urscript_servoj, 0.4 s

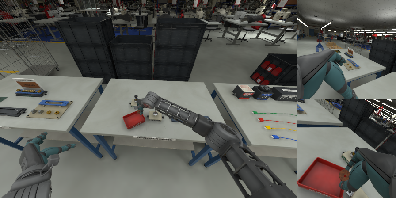R joints 64 28 -64 78 45 -64 46, 692 -114 109, -2 14 -99, 100 5 -1, 20, tips 15 22 124, 15 71 125, 6 43 71, -10 41 63. L joints 13 21 -12 143 -15 -94 78, 509 258 291, 71 -19 -68, -51 -81 -30, 96, tips 15 12 123, 21 -106 124, 4 -106 125, -13 -107 122. Torso joints 373. Base. Head -19 45. Camera 237 -26 690, 67 -23 -71, -32 -95 0
servoj([1.1092, 0.4932, -1.1198, 1.3527, 0.7929, -1.1188, 0.7964]) # right
rq_move(202) # right
set_thumb([0.015, 0.022, 0.124]) # right
set_index([0.015, 0.071, 0.125]) # right
set_middle([0.006, 0.043, 0.071]) # right
set_ring([-0.010, 0.041, 0.063]) # right
servoj([0.2349, 0.3746, -0.2104, 2.5011, -0.2702, -1.6488, 1.3574]) # left
rq_move(0) # left
set_thumb([0.015, 0.012, 0.123]) # left
set_index([0.021, -0.106, 0.124]) # left
set_middle([0.004, -0.106, 0.125]) # left
set_ring([-0.013, -0.107, 0.122]) # left
set_torso([0.373])
set_base([0.000, 0.000, 0.0000])
set_head([-0.3300, 0.7851])

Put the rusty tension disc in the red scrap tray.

servoj([1.0940, 0.3540, -1.1477, 1.2133, 0.7489, -1.0549, 0.7725]) # right
rq_move(241) # right
set_thumb([0.015, 0.025, 0.124]) # right
set_index([0.015, 0.068, 0.125]) # right
set_head([-0.3284, 0.7863])
